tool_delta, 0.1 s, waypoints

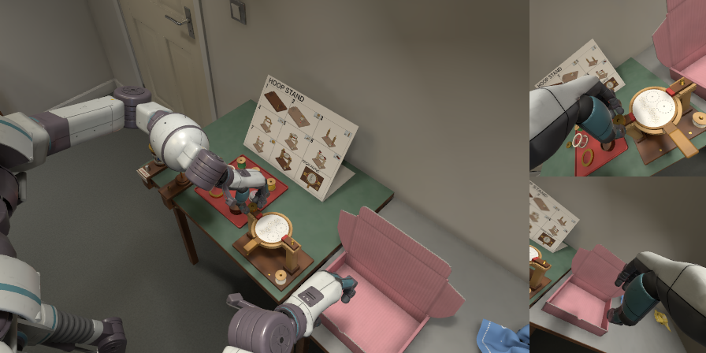R 111 841 369, 31 94 15, 70 -33 64, 56, tips 21 20 153, 30 96 155, 6 96 154. L -65 980 751, 0 100 0, -77 0 -64, 23, tips 21 -36 153, 34 -79 155, 9 -80 154. Base. Camera 1164, -2 75 66, 100 3 0

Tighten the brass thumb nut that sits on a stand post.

R501501499500500500499t500500500i500500500m500499500 L498498500500500548482t501487496i499506498m500505498
